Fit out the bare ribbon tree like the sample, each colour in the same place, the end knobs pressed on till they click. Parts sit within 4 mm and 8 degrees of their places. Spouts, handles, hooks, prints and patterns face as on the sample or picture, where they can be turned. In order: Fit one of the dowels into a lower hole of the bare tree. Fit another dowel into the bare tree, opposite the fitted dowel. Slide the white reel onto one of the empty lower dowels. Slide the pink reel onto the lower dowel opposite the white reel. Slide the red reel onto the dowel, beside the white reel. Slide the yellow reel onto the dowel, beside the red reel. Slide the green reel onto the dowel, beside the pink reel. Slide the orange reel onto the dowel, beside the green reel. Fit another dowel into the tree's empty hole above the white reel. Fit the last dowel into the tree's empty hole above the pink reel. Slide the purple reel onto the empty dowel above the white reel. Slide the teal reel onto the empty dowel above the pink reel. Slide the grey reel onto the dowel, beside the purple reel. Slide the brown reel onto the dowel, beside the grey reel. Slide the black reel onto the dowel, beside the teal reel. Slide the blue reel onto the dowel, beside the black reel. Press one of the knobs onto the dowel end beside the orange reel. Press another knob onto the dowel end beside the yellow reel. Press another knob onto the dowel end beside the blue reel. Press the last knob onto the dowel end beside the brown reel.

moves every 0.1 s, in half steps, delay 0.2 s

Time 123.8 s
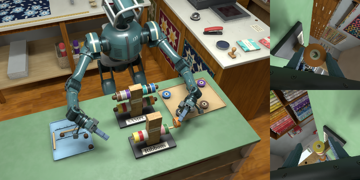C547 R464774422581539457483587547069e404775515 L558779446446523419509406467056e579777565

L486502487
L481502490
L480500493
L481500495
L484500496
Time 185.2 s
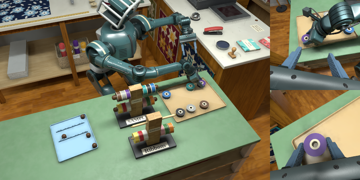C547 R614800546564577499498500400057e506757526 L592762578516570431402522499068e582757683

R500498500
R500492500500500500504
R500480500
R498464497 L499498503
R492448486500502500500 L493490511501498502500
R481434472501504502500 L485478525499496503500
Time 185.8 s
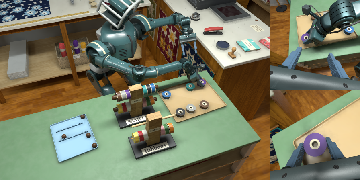C547 R614797546564577499498500400056e506756526 L592762578516570431402521499068e582757683

R469424455501506502500 L479474528500492504500
R459422441500508504500 L476478519502488508500
R455430427500512507500 L482496492503486512500
R455442419501516509500 L495524459503484512500
R458452416501518513500 L508546435502484511500
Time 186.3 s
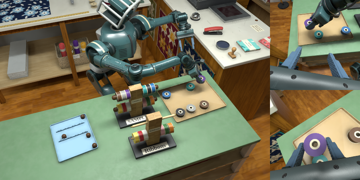C547 R605777532562578494491500400056e500745516 L588758582517572433402516491068e581755684

R459464413502518515500 L517558421502488508500
R467476427501516513500 L517562418502490508500
R477484449501512509500 L516562417501488506500
R488492475500506507500 L516562419500488507500
R494496490 L516564419500488507500
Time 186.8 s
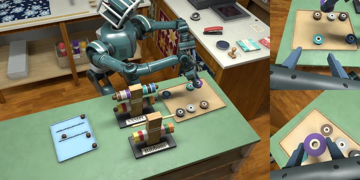C547 R596768514552584488478500402056e495739511 L590771564519574436402508481068e587761669

L513564423500488507500
L509560428500488507500
L505550441501490506500
L501534458500492504500
L499518478499496503500
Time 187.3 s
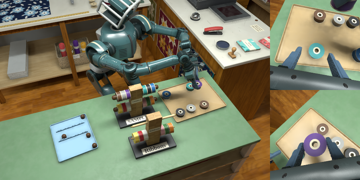C547 R595767512550586487476499403056e495737511 L594788542521576439405501469068e588771647

L499508491
hold
hold
hold
L500506500
L499514498500498500500
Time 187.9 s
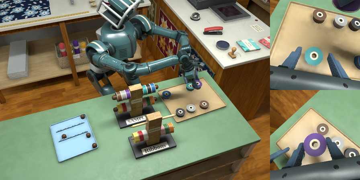C547 R595767512550586487476499403056e495738511 L594791539521576439405500468068e588772644

L499524498
L498532497
L500534496
L501530497
L500520500
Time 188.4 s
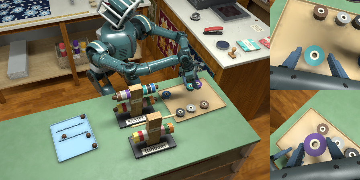C547 R595767512550586487476499403056e495738511 L593797539521576439406500467068e587775645

L500514500
L500508500
hold
hold
L500498500501500502480
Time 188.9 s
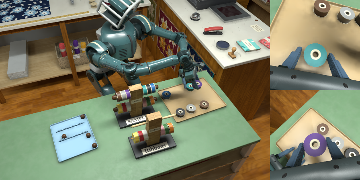C547 R595767512550586487476499403056e495738511 L593801539521576439406500467068e586777645

hold
hold
hold
hold
L498496501
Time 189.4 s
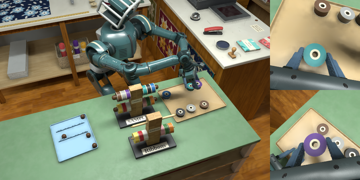C547 R595767512550586487476499403056e495738511 L593801539521577439406499467057e586777645

L498488501
R497498499 L500474500
R495492499499504498500 L503462501498498501500e507478496
R480474498501510497500 L505452501495496507500
R461458497503516498500 L512448505489494513500
R443442494507522496500 L517450506486490520500
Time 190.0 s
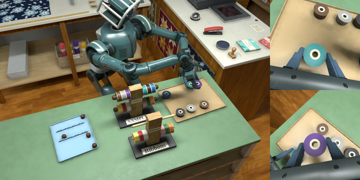C547 R594766512550585486475499403056e494737510 L593796539521577439406499466057e587774644

R431432494509526495500 L523454508483488526500
R422430492512526493500 L523458508481488527500
R417434493514526492500 L524460509481488527500
R416436491518526492500 L524458509481488527500
R417442493520524491500 L524456509480490530500
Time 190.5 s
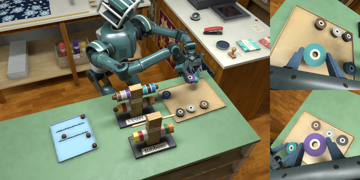C547 R579751510551584481457506410056e483730502 L598783540513571431411477460057e588772648

R417446493522520487500 L523458508480490530500
R419450492523518484500 L525458507482490529500
R422452492525518483500e424498473 L523458508482490529500
R425456495527518482500 L524456509481490532500
R430458495527514479500 L524456509483492531500
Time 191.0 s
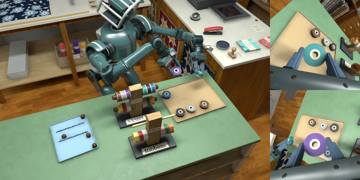C547 R557736508557581485441528424056e465728492 L604772542502560420426447458057e588772652

R434460494527512479500 L526458508483492531500
R441462495526512478500 L526458508483492531500
R448464498525512476500 L524458509483492531500
R455466498524510474500 L524458509485492530500
R461470497522510478500 L521462509487492526500
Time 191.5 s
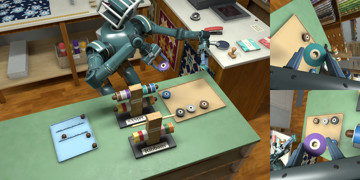C547 R538725507570571495440556443056e445731487 L611760545494546411448423463057e587772653

R471478498516506484500 L516470504490496519500
R483484498510504490500 L511482503494498513500
R493492500504502495500 L505492501497498506500
hold
hold
